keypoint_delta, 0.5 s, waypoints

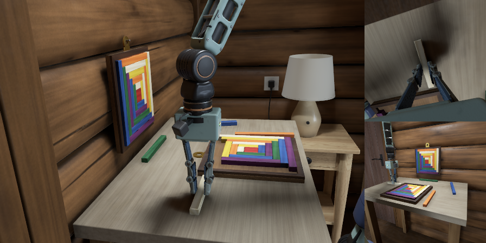R 25 371 670, 0 100 0, -97 0 24, 19. Base. Camera 403, -1 30 95, 100 5 0

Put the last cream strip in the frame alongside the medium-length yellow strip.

R502470515498500500510501498 B500500500
